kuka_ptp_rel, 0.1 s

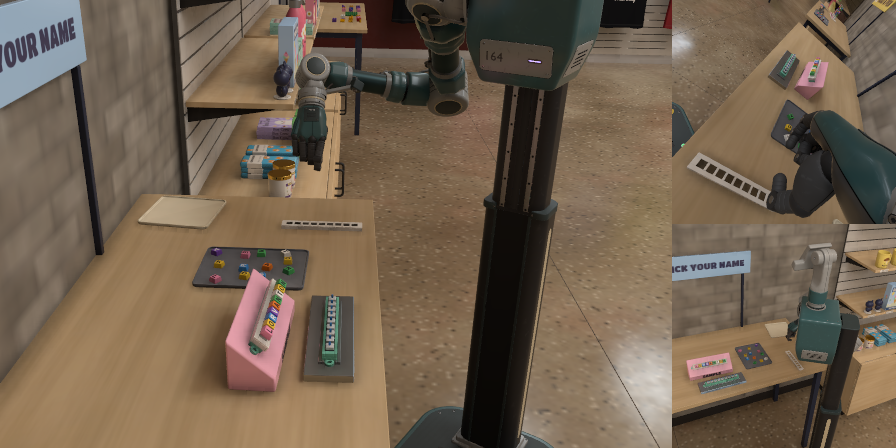R joints -45 8 66 120 82 -93 -74, 117 -402 150, 0 4 -100, 85 53 2, 20, tips 16 22 107, 17 71 108, 7 43 74, -10 40 66, -21 39 60. Torso joints 860. Base. Camera 1329 456 678, -76 -51 -41, -56 83 2

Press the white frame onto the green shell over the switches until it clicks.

PTP_REL {A1 -0.16, A2 0.15, A3 0.37, A4 -0.17, A5 0.34, A6 -0.19, A7 -0.12}
GRIP(19.7)
